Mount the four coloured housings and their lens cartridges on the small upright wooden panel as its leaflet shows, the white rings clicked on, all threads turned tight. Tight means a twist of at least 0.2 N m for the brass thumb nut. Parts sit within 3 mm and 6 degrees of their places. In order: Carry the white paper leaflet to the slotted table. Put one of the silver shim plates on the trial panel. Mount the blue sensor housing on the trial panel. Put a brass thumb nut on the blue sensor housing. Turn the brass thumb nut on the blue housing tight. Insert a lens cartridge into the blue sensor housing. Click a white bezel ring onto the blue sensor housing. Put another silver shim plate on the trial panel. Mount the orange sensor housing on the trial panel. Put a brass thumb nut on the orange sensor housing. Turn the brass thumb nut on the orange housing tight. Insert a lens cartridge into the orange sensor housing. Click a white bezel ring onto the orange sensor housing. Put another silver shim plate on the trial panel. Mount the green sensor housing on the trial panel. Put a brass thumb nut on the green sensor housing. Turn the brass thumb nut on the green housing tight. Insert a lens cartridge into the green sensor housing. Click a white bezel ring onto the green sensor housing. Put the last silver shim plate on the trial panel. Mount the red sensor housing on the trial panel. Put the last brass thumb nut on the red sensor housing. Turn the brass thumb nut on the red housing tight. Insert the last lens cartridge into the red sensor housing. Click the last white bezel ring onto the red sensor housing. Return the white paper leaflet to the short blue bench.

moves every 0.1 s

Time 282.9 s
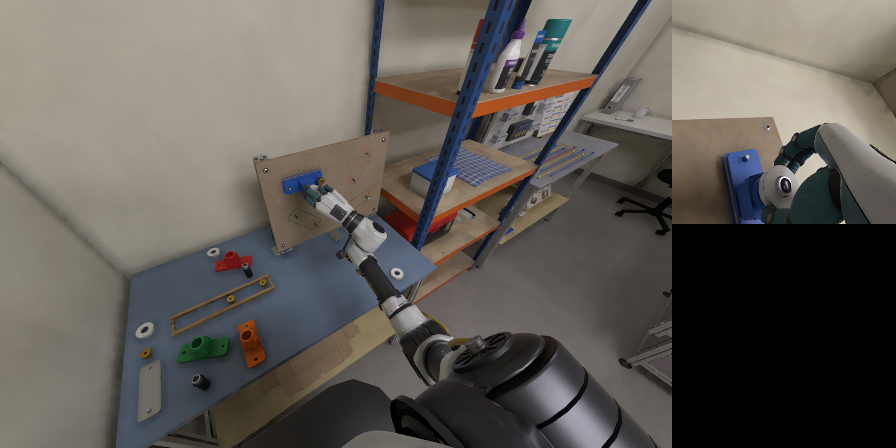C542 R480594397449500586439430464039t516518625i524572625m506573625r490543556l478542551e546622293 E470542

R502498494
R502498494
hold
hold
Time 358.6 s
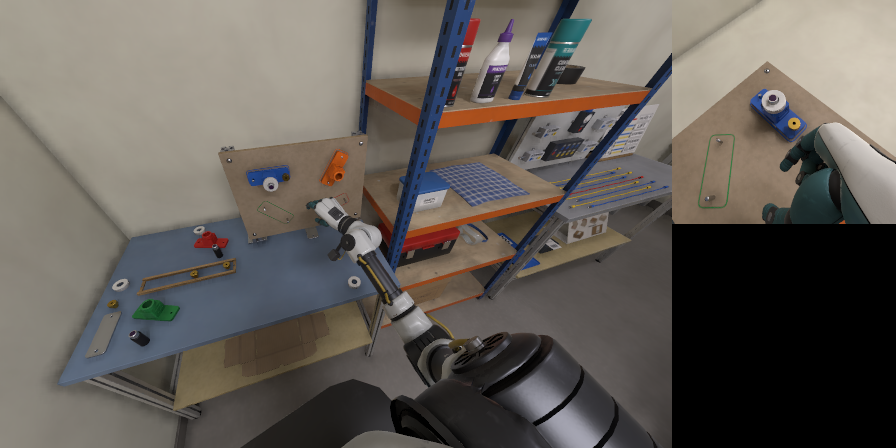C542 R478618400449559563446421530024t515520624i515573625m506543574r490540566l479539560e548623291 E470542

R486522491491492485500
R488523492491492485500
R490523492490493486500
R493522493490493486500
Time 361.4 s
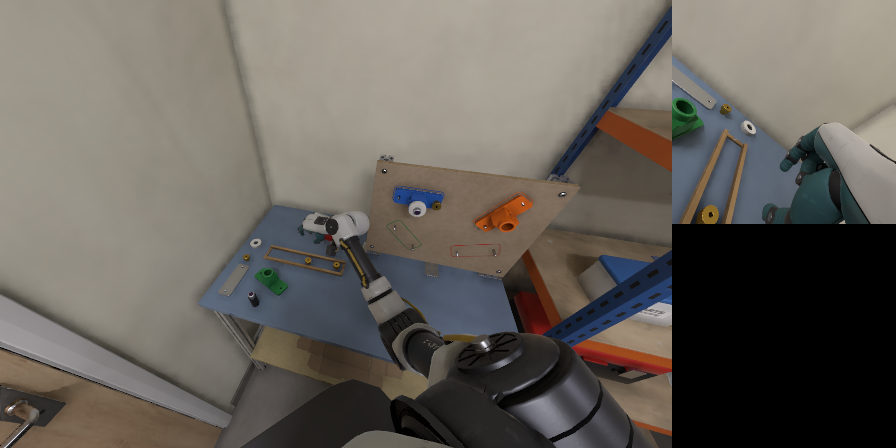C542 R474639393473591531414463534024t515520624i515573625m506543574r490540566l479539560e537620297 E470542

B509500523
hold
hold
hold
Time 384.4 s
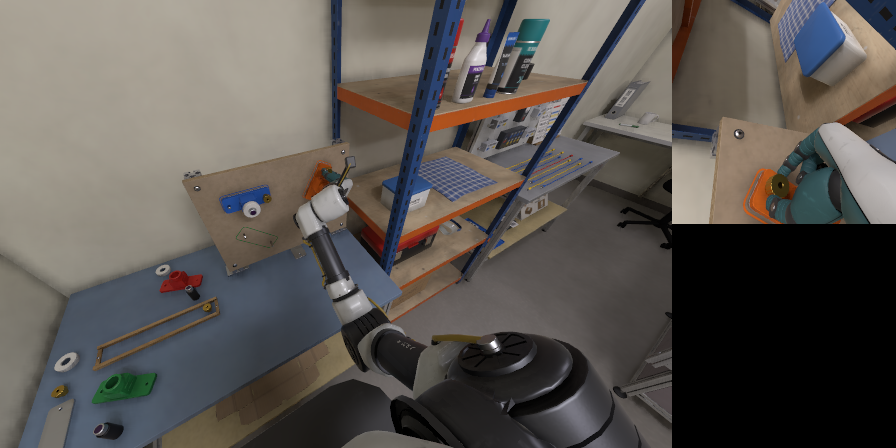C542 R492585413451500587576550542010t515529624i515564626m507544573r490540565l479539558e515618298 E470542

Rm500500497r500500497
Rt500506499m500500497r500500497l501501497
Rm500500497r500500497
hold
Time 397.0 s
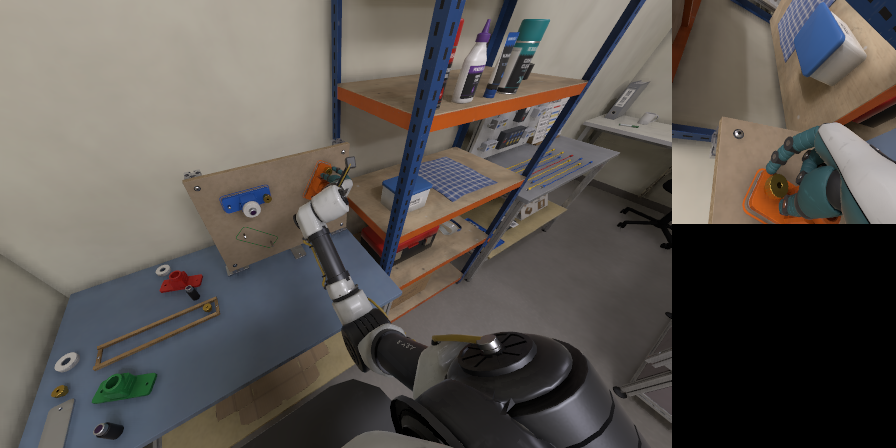C542 R493585413451500587576550542003t500534625i530560625m507544573r491540566l479540560e515618298 E470542

Rt507508499i495492498
Rt506504500
Rt506503500i496496499
Rt507503500i496496499
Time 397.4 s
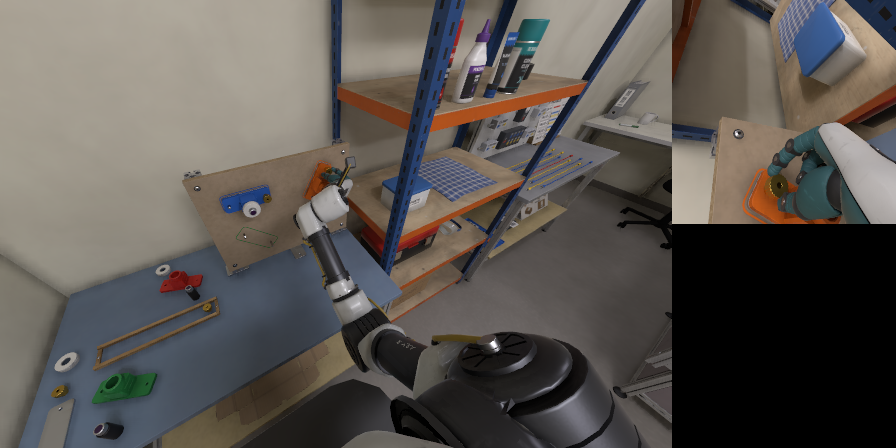C542 R493585413451500587576550542002t502535625i527559626m507544573r491540566l479540560e515618298 E470542

Rt508503499i494497498
Rt509503499i494497498
Rt510503499i493496498
Rt510504498i494495498
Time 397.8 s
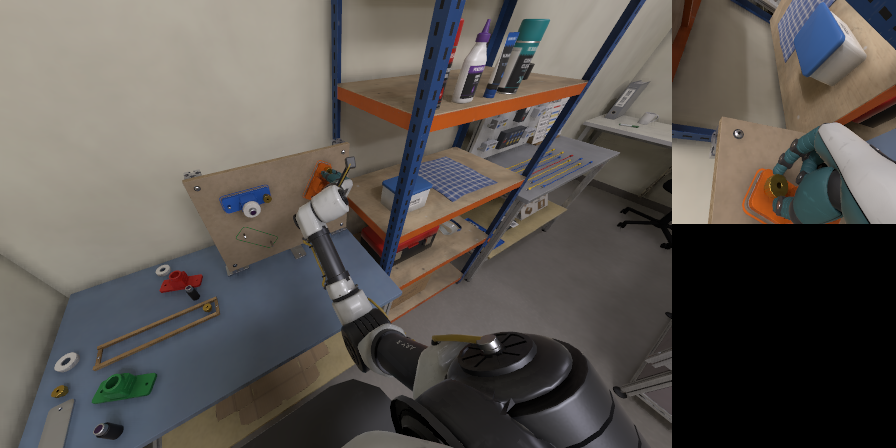C542 R493585413451500587576550542008t508530625i520563626m507544573r491540566l479540560e515618298 E470542

Rt509506498i495494498
Rt508507498
Rt504499500i498501500
Rt502496500i499504500
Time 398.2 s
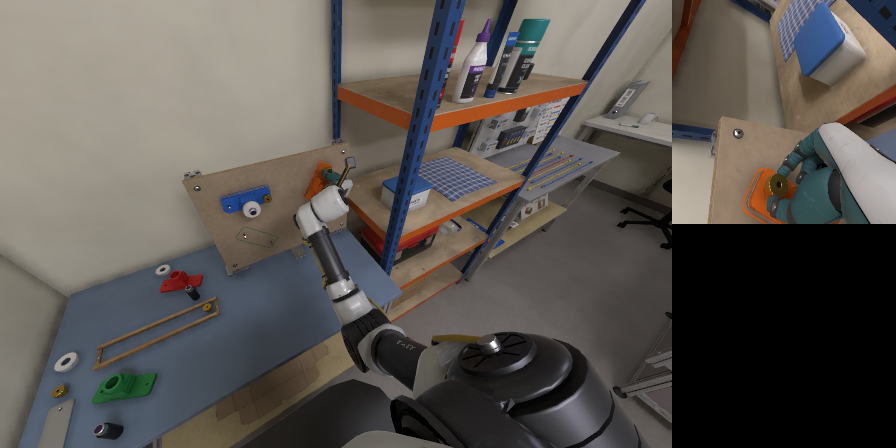C542 R493585413451500587576550542011t514528625i515565626m507544573r491540566l479540560e515618298 E470542

R500497498t501496500i500505500
Rt496497500i504503500
Rt490501500i510499500
Rt486505500i513495500
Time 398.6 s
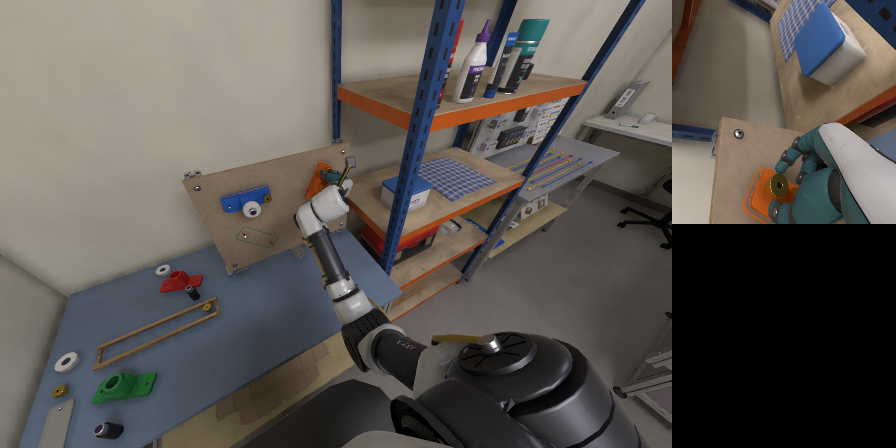C542 R493585413451500587576550542015t507526625i523568626m507544573r491540566l479540560e515618298 E470542

Rt488508500i512493500
Rt495508500i505493500
Rt502509500i499492499
Rt506509499i495492498
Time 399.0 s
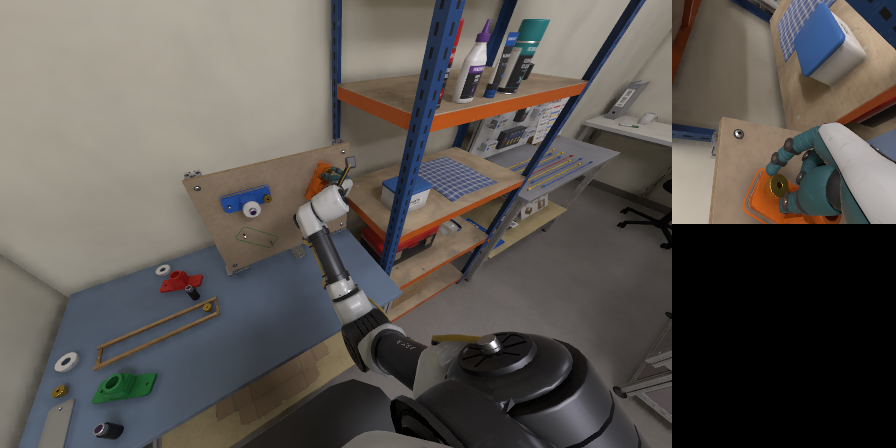C542 R493585413451500587576550542001t501535625i529559625m507544573r491540566l479540560e515618298 E470542

Rt507505500
Ri496495499
Rt507503500i496496499
Rt507503499i495497498
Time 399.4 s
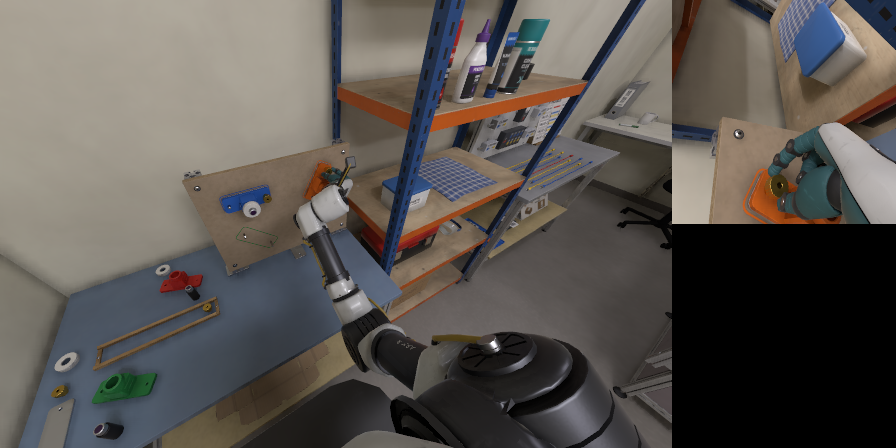C542 R493585413451500587576550542002t503534625i527560626m507544573r491540566l479540560e515618298 E470542

Rt509503499i495497498
Rt510503499i494497498
Rt510504498i494496498
Rt510505498i494495498
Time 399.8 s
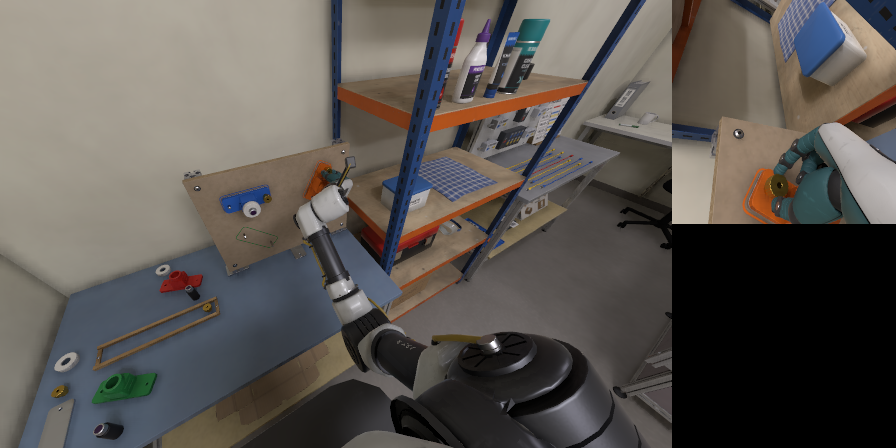C542 R493585413451500587576550542009t509530625i519564626m507544573r491540566l479540560e515618298 E470542

Ri495494498
Rt505500500i497500500
Rt503498500i499503500
Rt502496500i500505500
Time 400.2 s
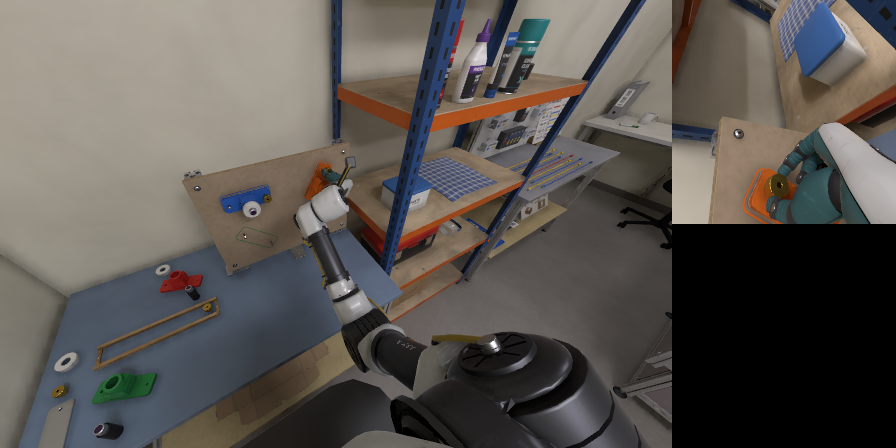C542 R493585413451500587576550542013t514527625i515566626m507544573r491540566l479540560e515618298 E470542

Rt499497500i502503500
Rt492499500i507501500
Rt487504500i513496500
Rt486507500i513493500
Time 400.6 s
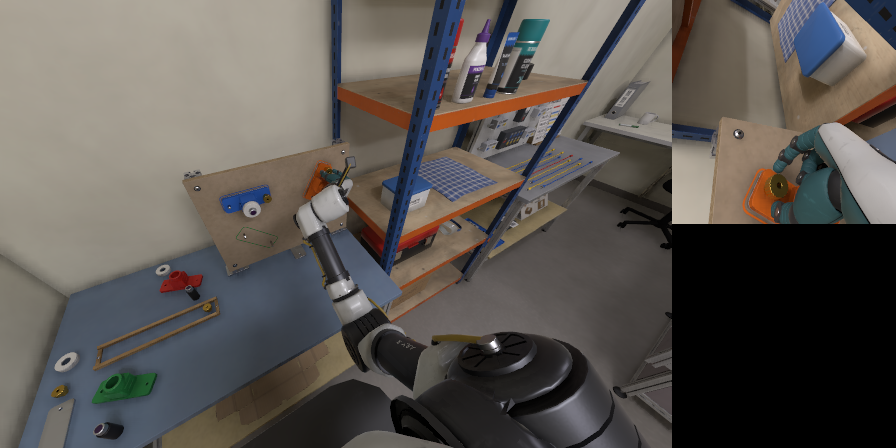C542 R493585413451500587576550542013t504527625i526566626m507544573r491540566l479540560e515618298 E470542

Rt492508500i508493500
Rt499508499i501493499
Rt505509500i496492499
Rt507508499i495492498
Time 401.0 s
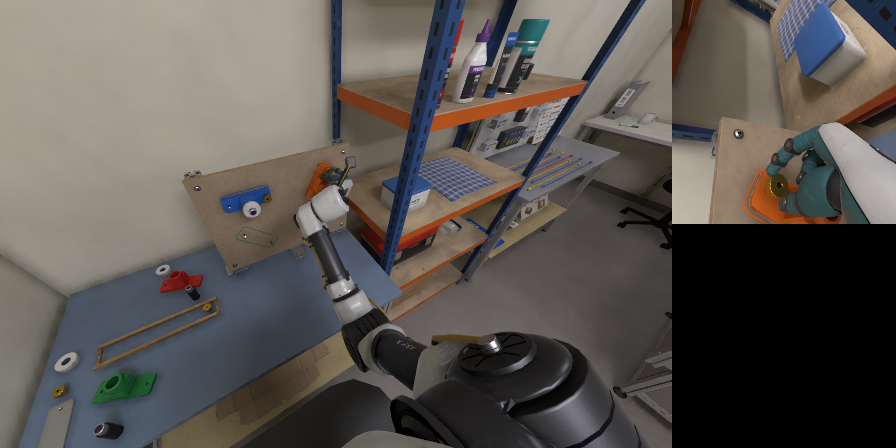C542 R493585413451500587576550542000t501536625i529558625m507544573r491540566l479540560e515618298 E470542

Rt506504500i496495499
Rt506503500i496496499
Rt507502500i495497499
Rt509502499i495497498
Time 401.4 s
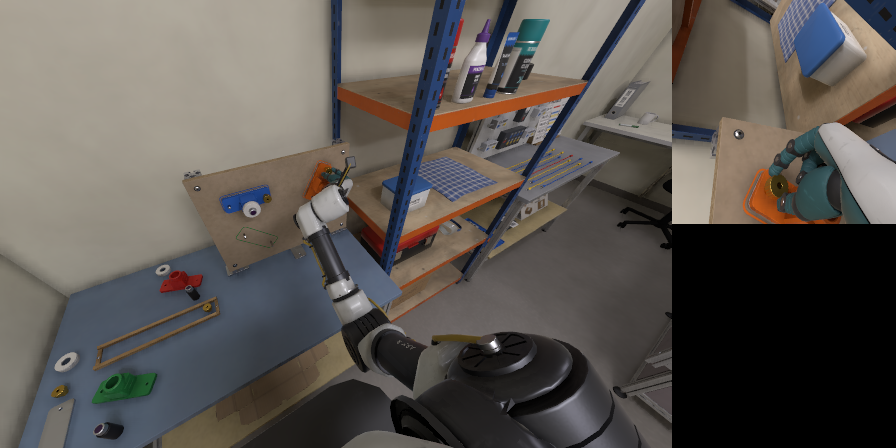C542 R493585413451500587576550542003t503534625i525560626m507544573r491540566l479540560e515618298 E470542

Rt509503499i494497498
Rt510504499i494496498
Rt510505499i494495498
Rt509506498i495494498
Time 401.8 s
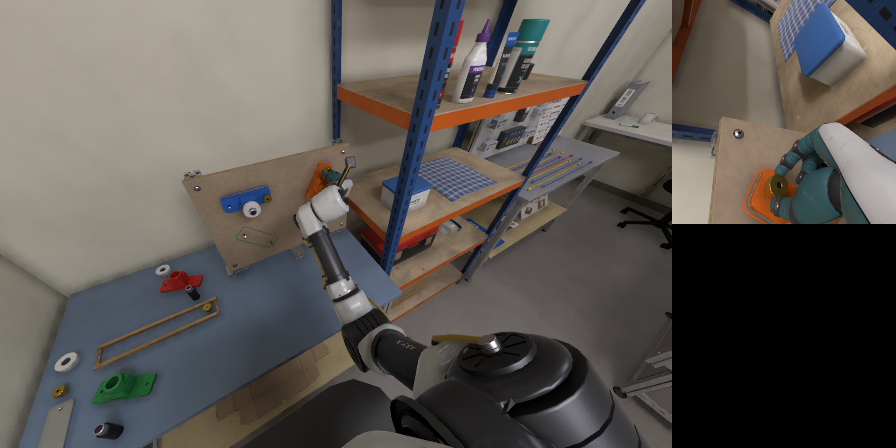C542 R493585413451500587576550542009t510529625i518564626m507544573r491540566l479540560e515618298 E470542

Rt508507498i497494498
Rt503499500i498502500
Rt502496500i499505500
Rt501496500i501505500
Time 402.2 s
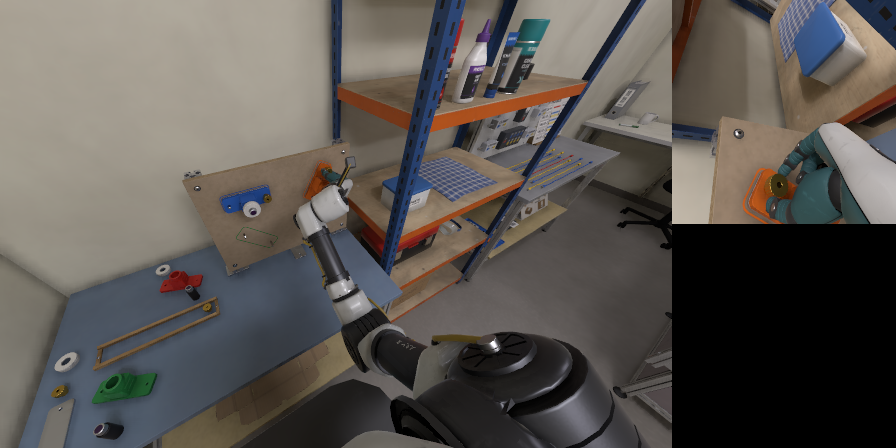C542 R493585413451500587576550542014t514527625i515567626m507544573r491540566l479540560e515618298 E470542

Rt495498500i505502500
Rt489502500i511498500
Rt486506500i514494500
Rt489508500i510492500
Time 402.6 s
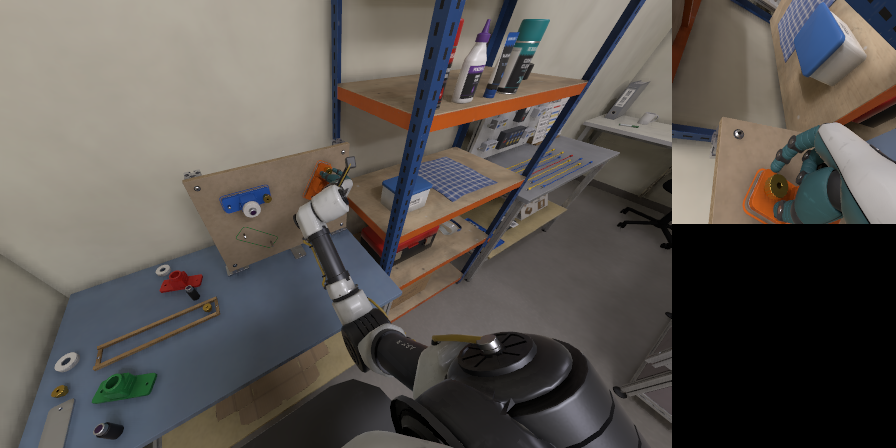C542 R493585413451500587576550542011t502528626i529565626m507544573r491540566l479540560e515618298 E470542

Rt496508499i504493499
Rt503509499i498492498
Rt506508499i495492498
Rt507504500i496495499
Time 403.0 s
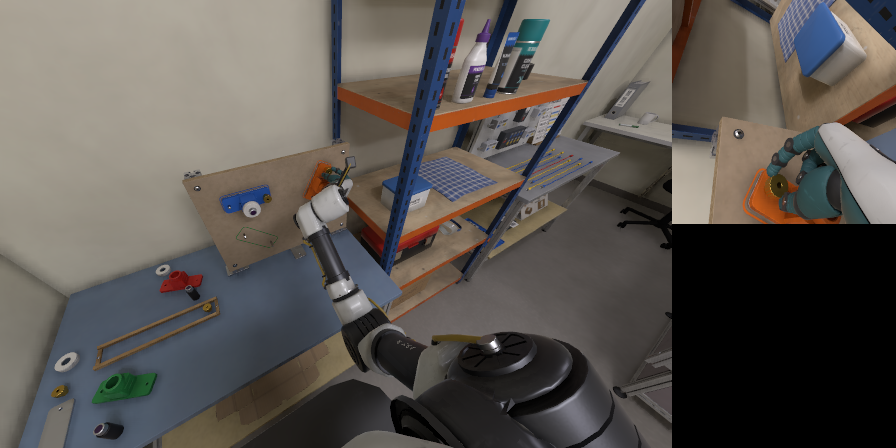C542 R493585413451500587576550542000t501536625i529558625m507544573r491540566l479540560e515618298 E470542

Ri496496499
Rt507502500i496496499
Rt508502500i495497499
Rt509503499i494497498
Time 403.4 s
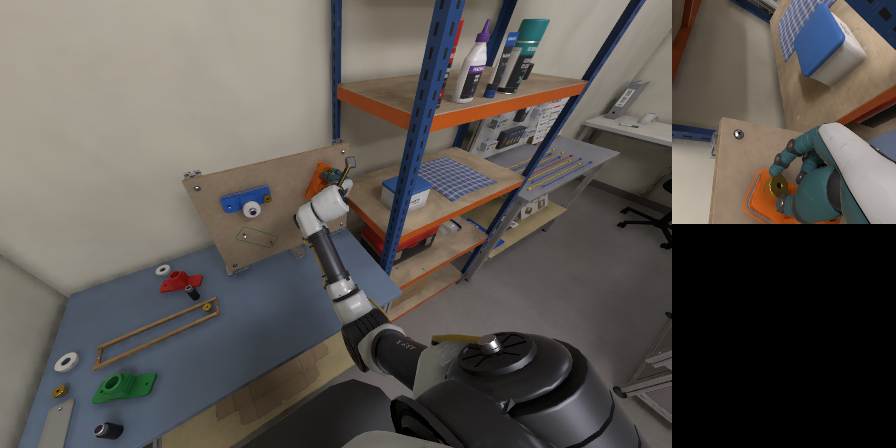C542 R493585413451500587576550542004t504533625i525561626m507544573r491540566l479540560e515618298 E470542

Rt510503499i494497498
Rt510504498i494496498
Rt510506498i495495498
Ri496494498
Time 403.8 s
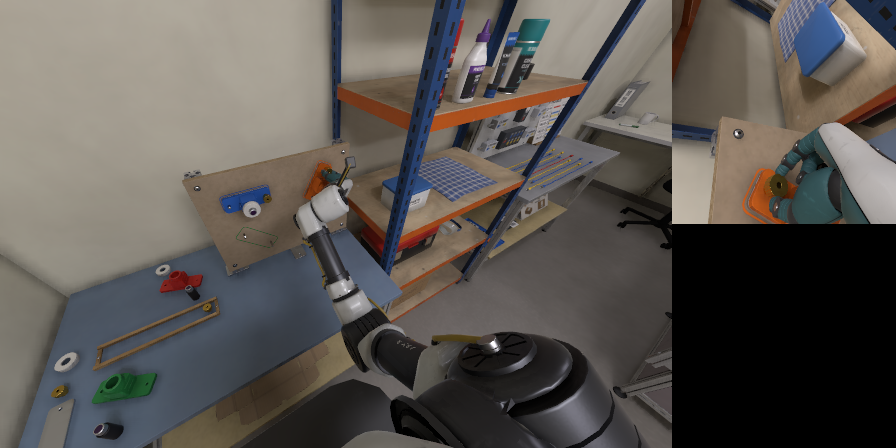C542 R493585413451501587576550542010t512529625i517564625m507544573r491540566l479540560e515618298 E470542

Rt504500500i497501500
Rt503497500i499504500
Rt502496500i500505500
Rt498497500i503503500
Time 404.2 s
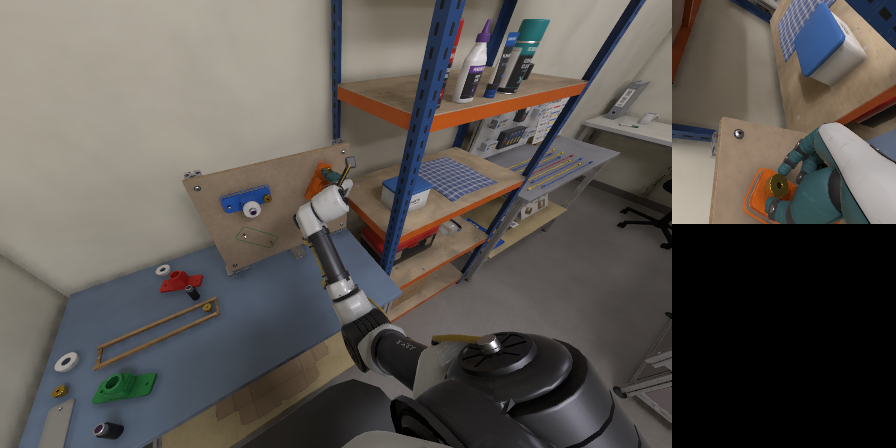C542 R493585413451500587576550542015t515526625i516568625m507544573r491540566l479540560e515618298 E470542

Rt491500500i509500500
Rt486504500i513495500
R499498499t486507500i512493500
Rt493508500i506493500
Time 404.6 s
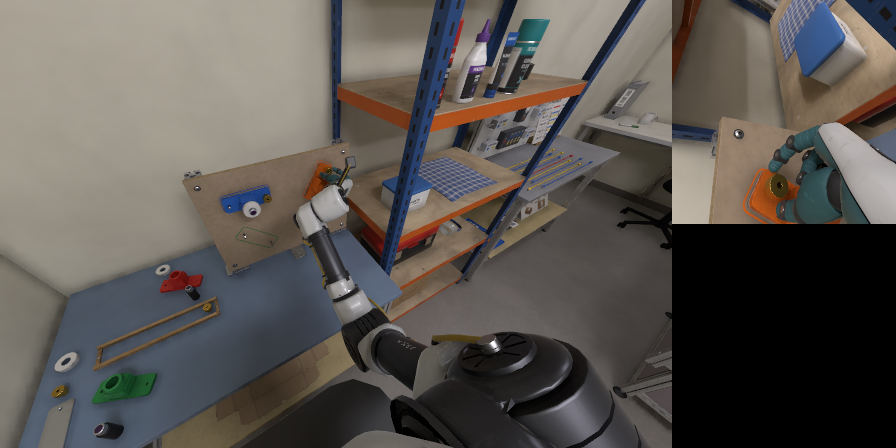C542 R493585413451500587576550542009t499530625i530563626m507544573r491540566l479540560e515618298 E470542

Rt501508500i500493499
Rt506509500i496492499
Rt506508499i495492498
Rt506504500i496495499
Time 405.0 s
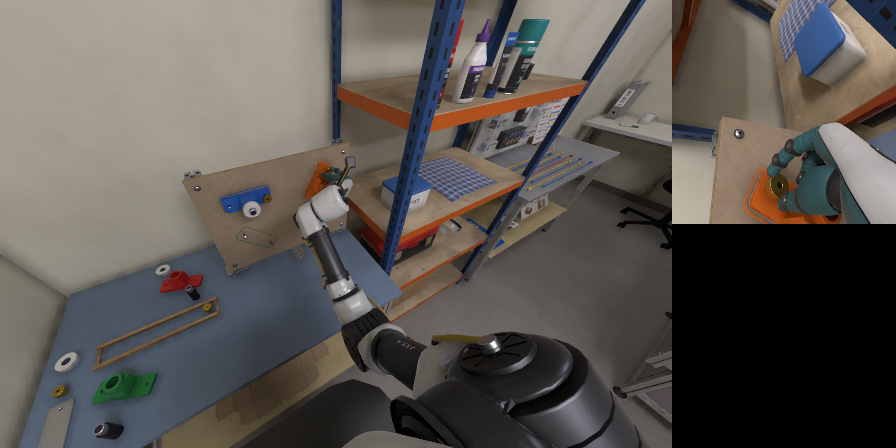C542 R492585413451500587576550542000t501536625i528558626m507544573r491540566l479540560e515618298 E470542

Rt507503500i496496499
Rt508502499i496497498
Rt509503499i495497498
Rt509503499i494497498
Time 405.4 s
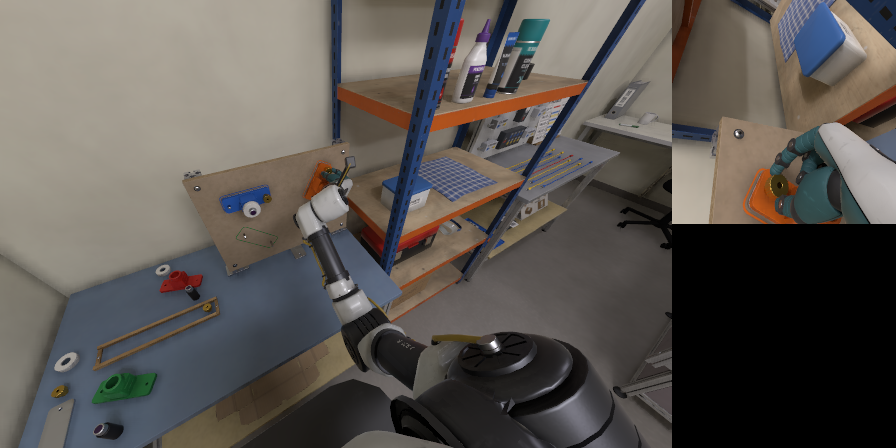C542 R492585413451500587576550542005t505532625i524561626m507544573r491540566l479540560e515618298 E470542

Rt509504499i493496498
Rt510505498i494495498
Ri495494498
Rt507507498
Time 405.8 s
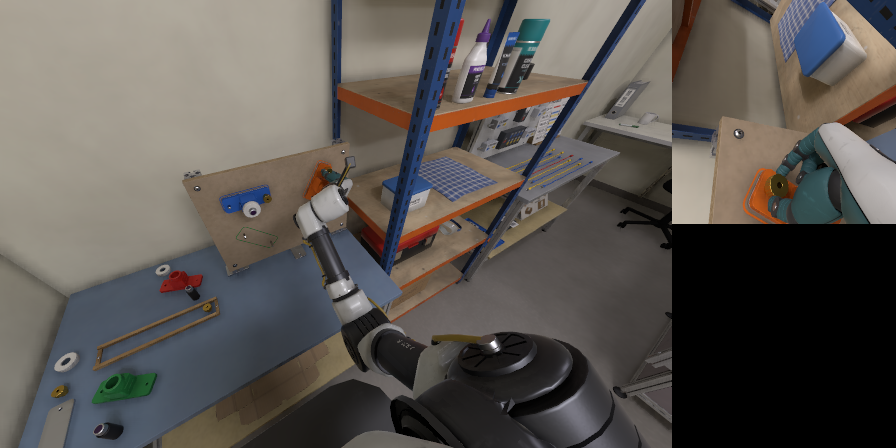C542 R492585413451500587576550542010t513529625i516564625m507544573r491540566l479540560e515618298 E470542

Rt503498500i498502500
Rt502496500i500505500
Rt499496500i501504500
Rt493499500i506502500
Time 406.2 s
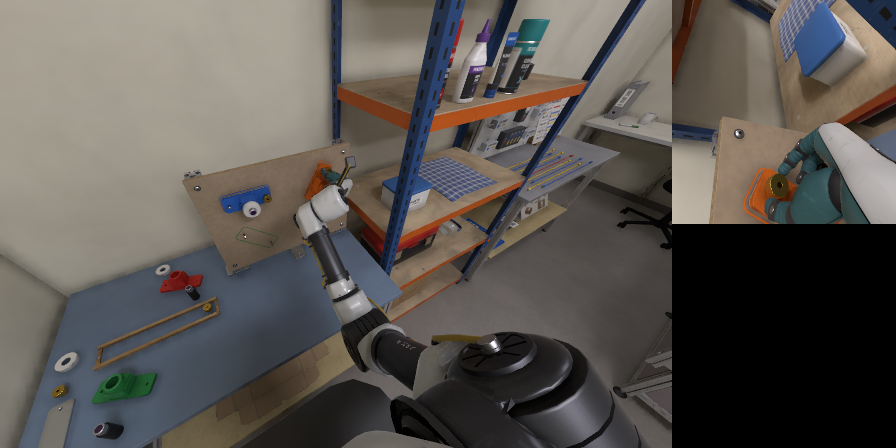C542 R492585413451500587576550542015t515526625i516568625m507544573r491540566l479540560e515618298 E470542

Rt488503500i512498500
Rt486507500i514494500
Rt490508500i509492500
Rt497508499i502492499
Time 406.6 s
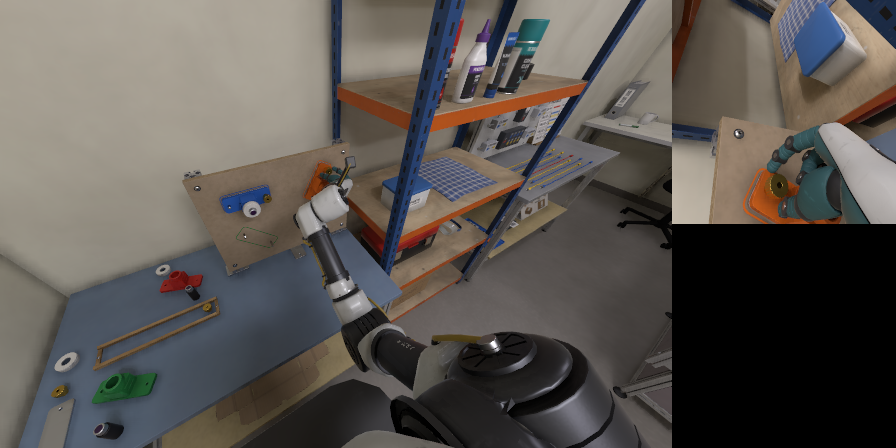C542 R492585413451500587576550542008t499530625i530563626m507544573r491540566l479540560e515618298 E470542

Rt504508500i497492499
Rt507508499i495492498
Rt507504500i496495499
Ri496496499
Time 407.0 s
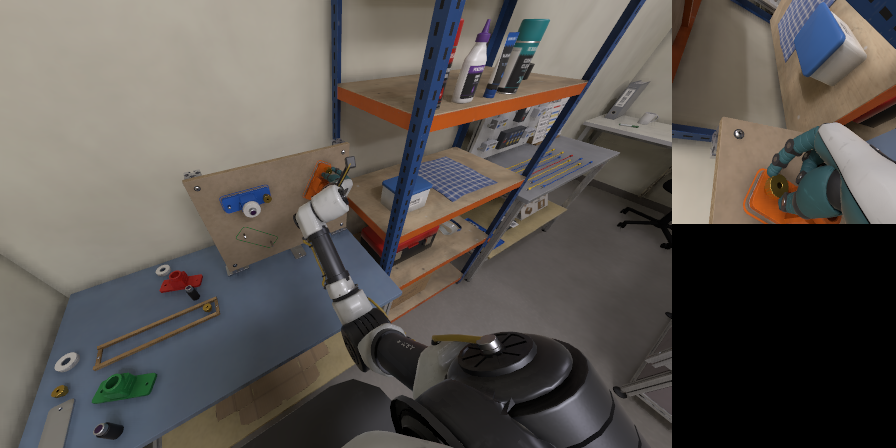C542 R492585413451500587576550542001t502536625i528559626m507544573r491540566l479540560e515618298 E470542

Rt507502500i496497499
Rt508502499i495497498
Rt509502499i494497498
Rt510503499i494496498
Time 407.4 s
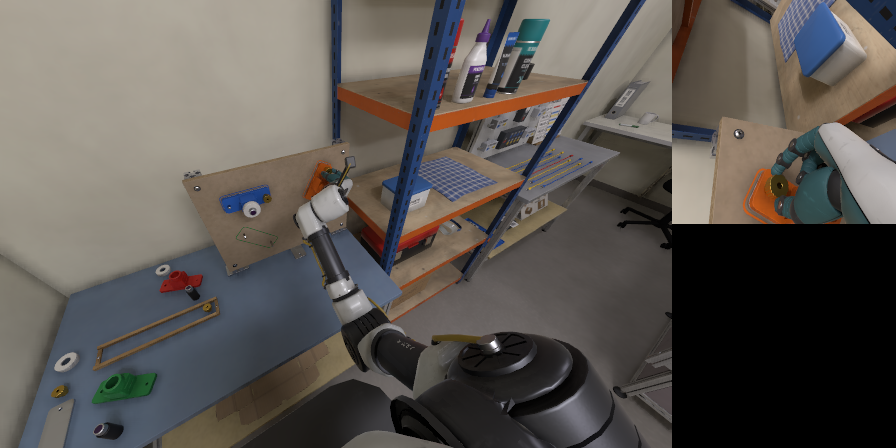C542 R492585413451500587576550542007t506531625i523562626m507544573r491540566l479540560e515618298 E470542

Rt510504499i494496498
Rt509506498i495495498
Rt508507498i496494498
Rt504499500i498501500
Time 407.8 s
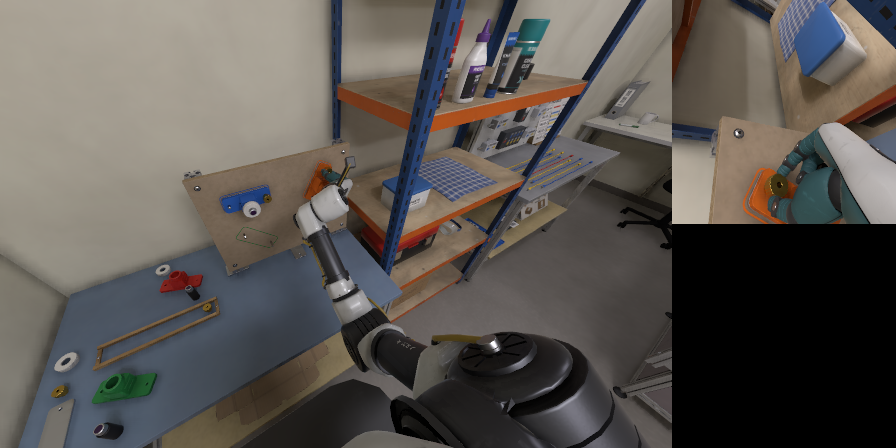C542 R492585413451500587576550542010t513529625i515564625m507544573r491540566l479540560e515618298 E470542

Rt502496500i499504500
Rt501496500i500504500
Rt496497500i504503500
Rt490501500i510499500
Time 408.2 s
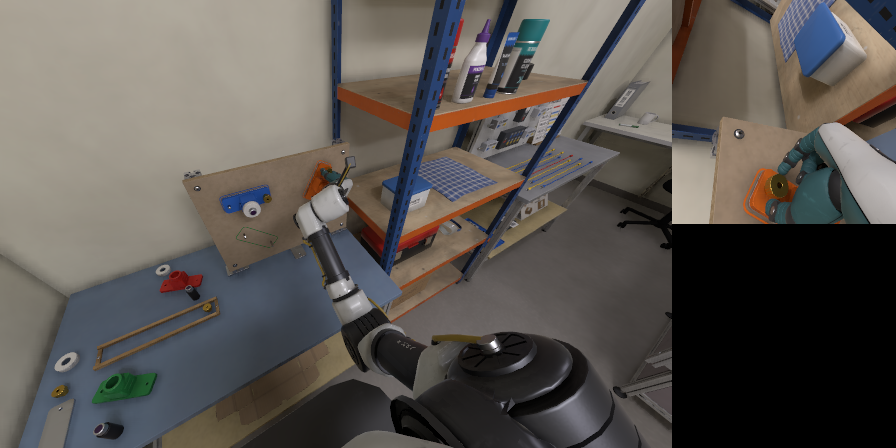C542 R492585413451500587576550542016t512525625i518568626m507544573r491540566l479540560e515618298 E470542

Rt486505500i514495500
Rt488508500i512493500
Rt495508500i505493500
Rt502508500i498492499
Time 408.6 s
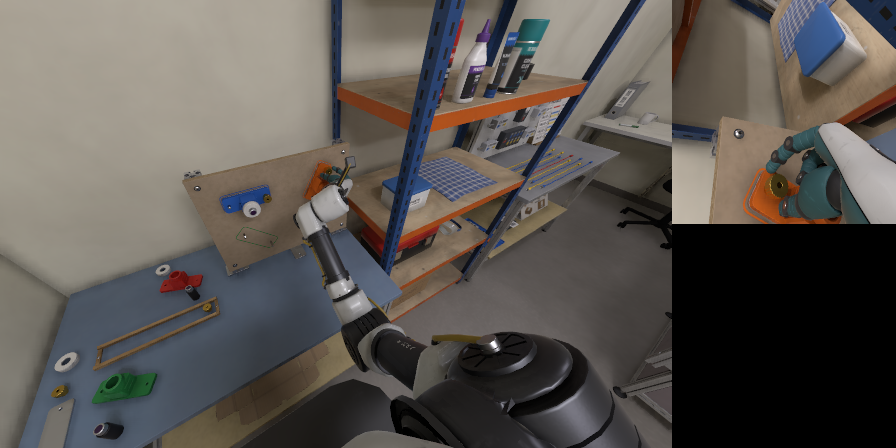C542 R492585413451500587576550542005t499533625i531561626m507544573r491540566l479540560e515618298 E470542

Rt506509499i495492498
Rt507505500i495494499
hold
Rt507503500i496496499
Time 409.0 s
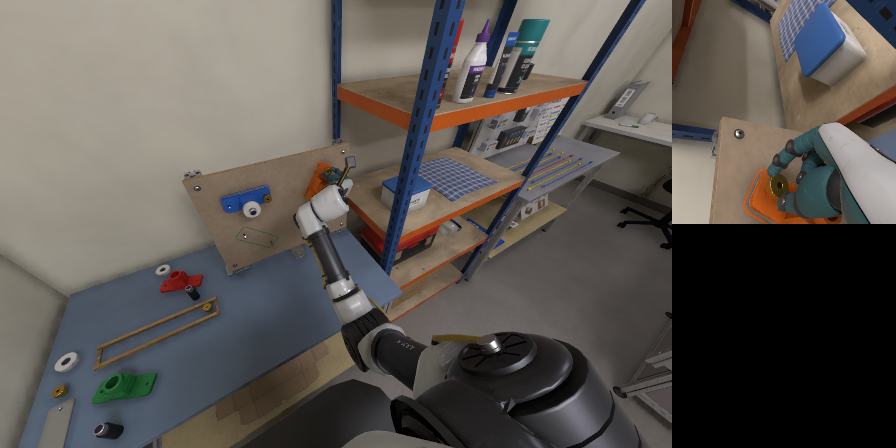C542 R493585413451500587576550542002t502535625i527559626m507544573r491540566l479540560e515618298 E470542

Rt507503499i495496498
Rt509503499i495497498
Rt509503499i494497498
Rt510504499i494496498
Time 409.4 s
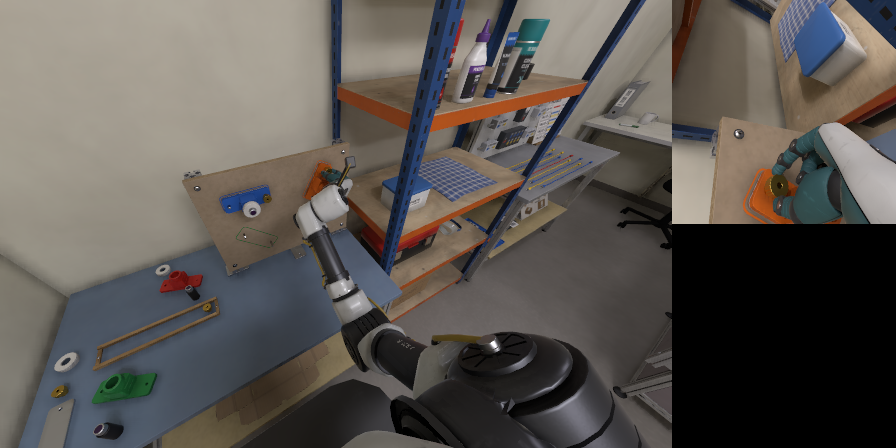C542 R492585413451500587576550542008t508531625i522563626m507544573r491540566l479540560e515618298 E470542

Rt509505498i494495498
Rt508506498
Rt504500500i497500500
Rt502498500i498503500
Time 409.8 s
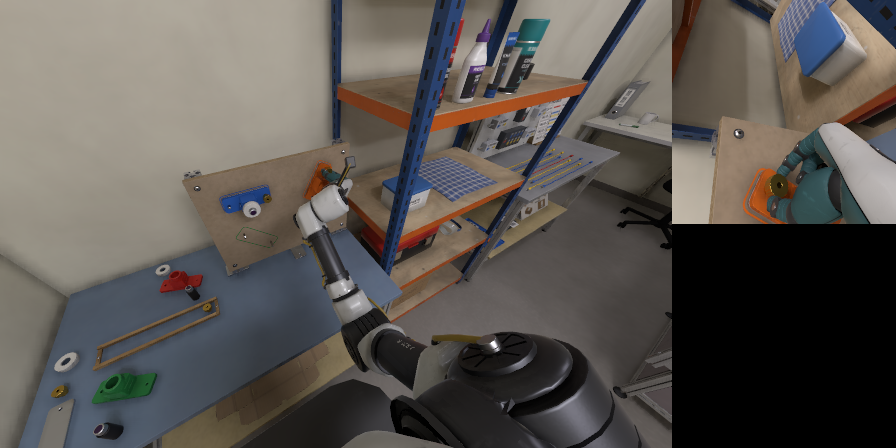C542 R492585413451500587576550542011t514528625i516565626m507544573r491540566l479540560e515618298 E470542

Rt502496500i499505500
Rt498497500i502503500
Rt492499500i508501500
Rt487504500i513496500
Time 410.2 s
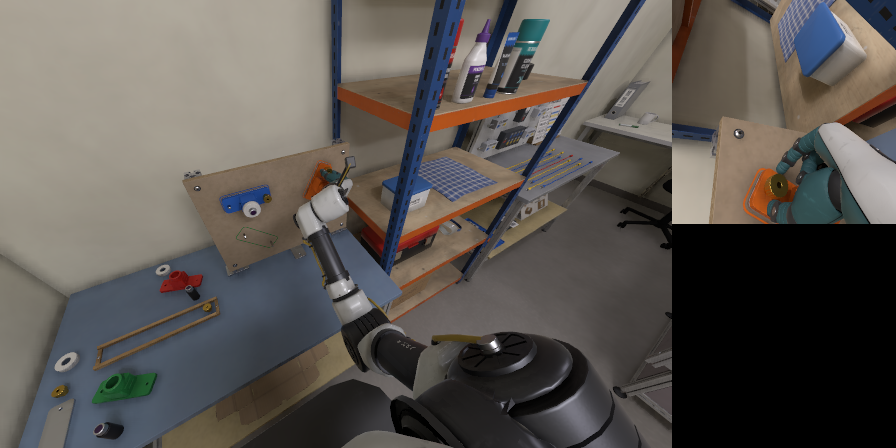C542 R492585413451500587576550542015t509525625i521568626m507544573r491540566l479540560e515618298 E470542

Rt486507500i513493500
Rt492508499i508493499
Rt500508500i501493499
Rt505508500i496492499
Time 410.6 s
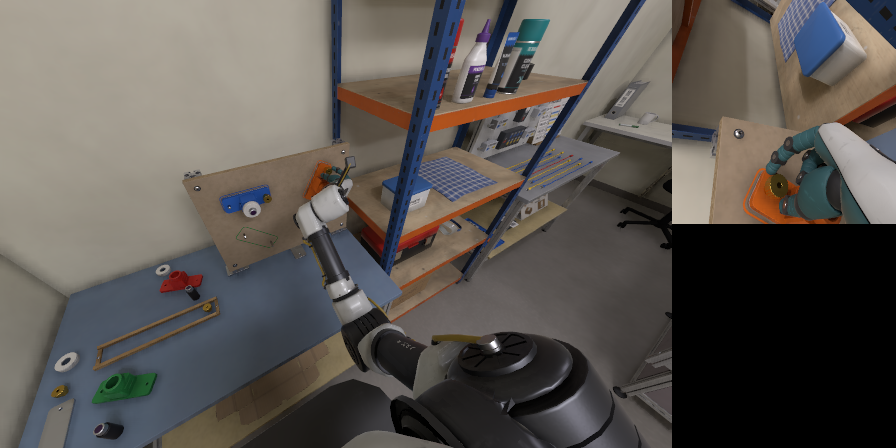C542 R492585413451500587576550542002t500534625i530559625m507544573r491540566l479540560e515618298 E470542

Rt507508500i495492499
Rt506504500i496495499
Rt507503500i496496498
Ri495497498
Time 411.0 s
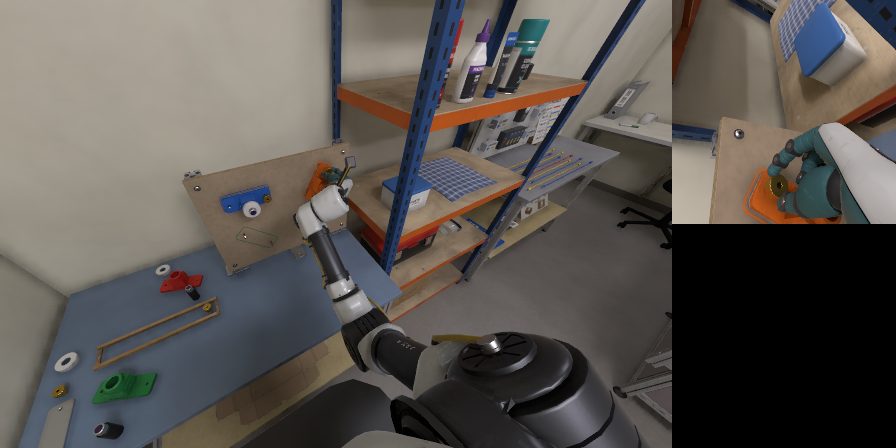C542 R493585413451500587576550542002t503534625i527559626m507544573r491540566l479540560e515618298 E470542

Rt508503499i494497498
Rt509503499i494496498
Rt510504498i494496498
Rt510505498i495495498
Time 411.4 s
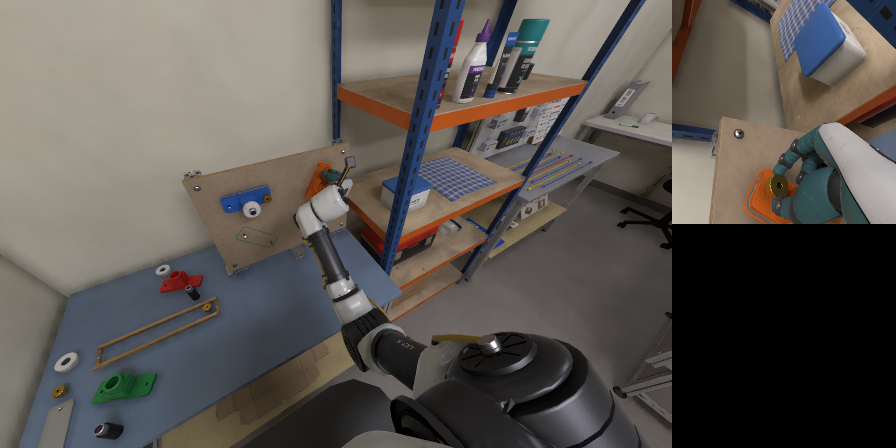C542 R492585413451500587576550542008t509530625i520563626m507544573r491540566l479540560e515618298 E470542

Rt509506498i495494498
hold
Rt503498500i498502500
Rt501496500i499505500
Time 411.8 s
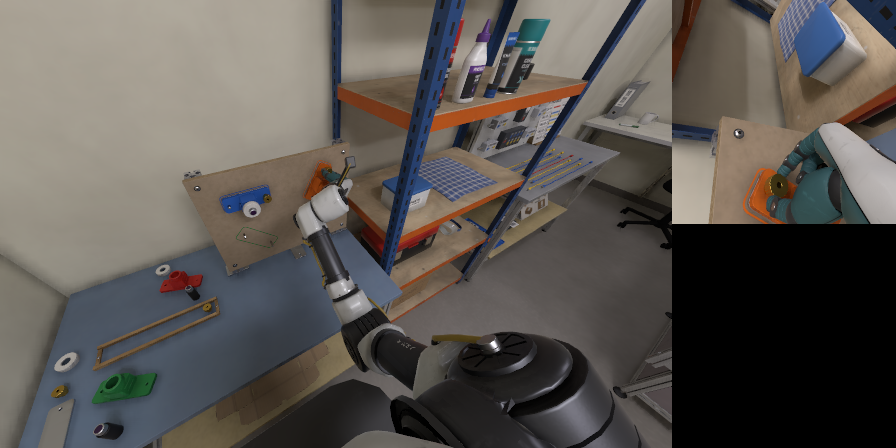C542 R492585413451500587576550542012t514528625i515565626m507544573r491540566l479540560e515618298 E470542

Rt500496500i500505500
Rt495498500i505502500
Rt489502500i511498500
Rt486506500i514494500
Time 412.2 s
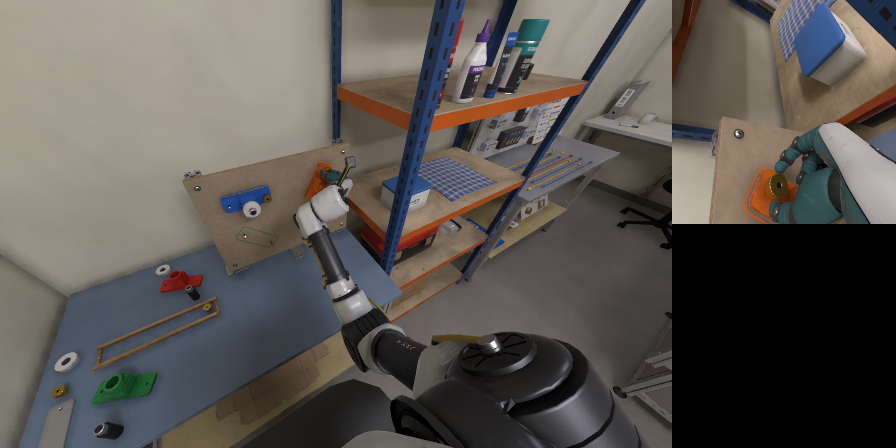C542 R492585413451500587576550542014t507526625i524567626m507544573r491540566l479540560e515618298 E470542

Rt489508500i510492500
Rt496508499i504493499
Rt503508500i498492499
Rt506508499i495492498
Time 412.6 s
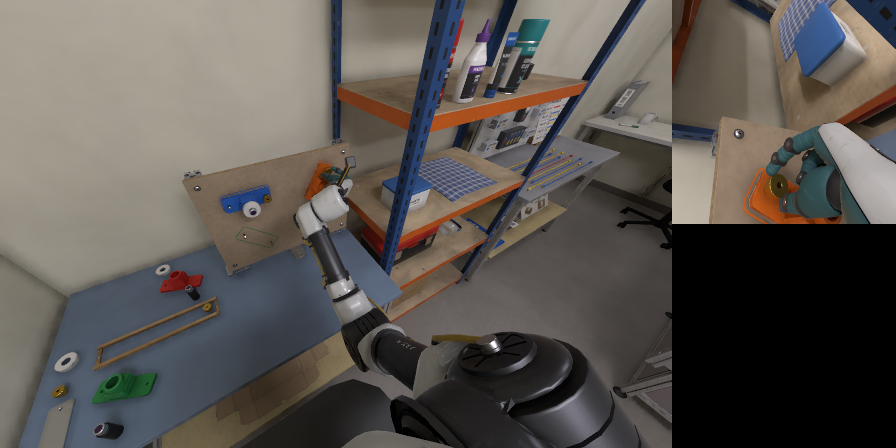C542 R492585413451500587576550542002t500535625i530559625m507544573r491540566l479540560e515618298 E470542

Rt507504500
Ri496496499
Rt507503500i496496499
Rt508503499i495497498
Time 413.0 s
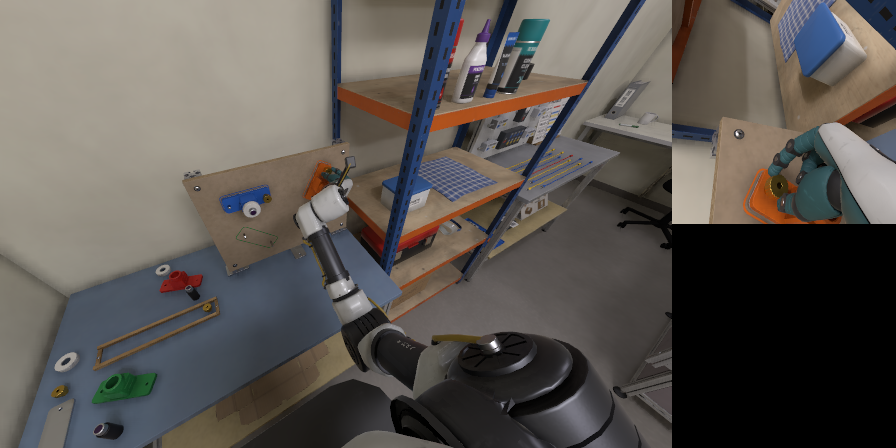C542 R493585413451500587576550542003t503534625i527560626m507544573r491540566l479540560e515618298 E470542

Rt509503499i494497498
R499498499t510503499i494496498
Rt510504499i494495498
Rt509505498i494495498
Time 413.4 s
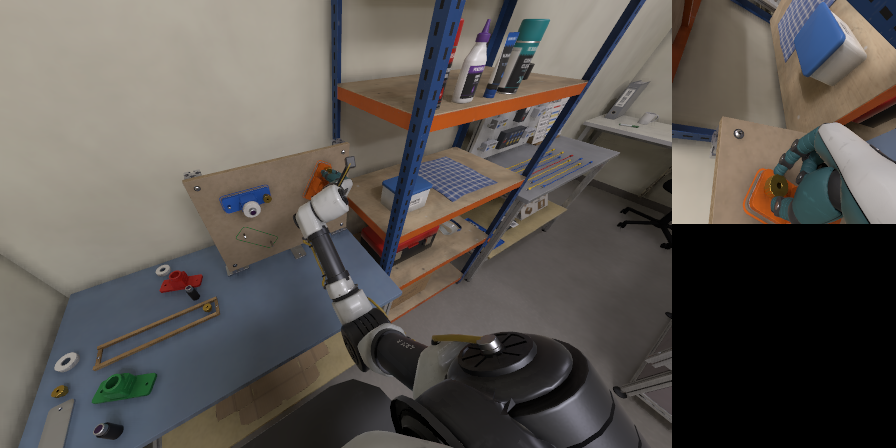C542 R492585413451500587576550542009t510530625i519563626m507544573r491540566l479540560e515618298 E470542

Rt508506498
Rt504499500i497501500
Rt502497500i499504500
Rt501496500i499505500
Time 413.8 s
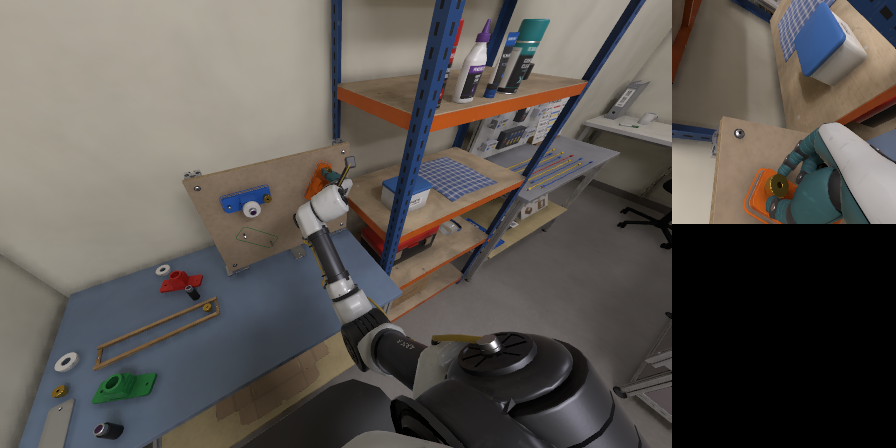C542 R492585413451500587576550542013t515527625i515566626m507544573r491540566l479540560e515618298 E470542

Rt497497500i503503500
Rt491500500i509500500
Rt486504500i513495500
Rt487507500i513493500
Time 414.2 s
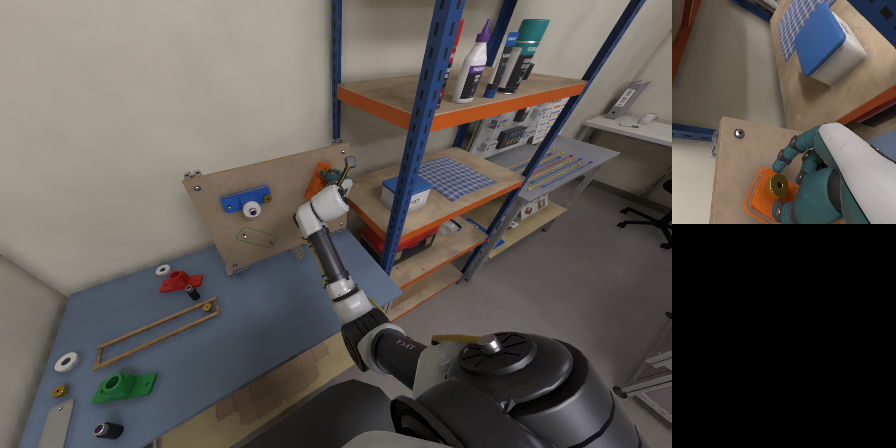C542 R492585413451500587576550542012t503527625i527566626m507544573r491540566l479540560e515618298 E470542

Rt493508500i506493500
Rt501509500i500493499
Rt506509499i495492498
Rt506508499i495492498
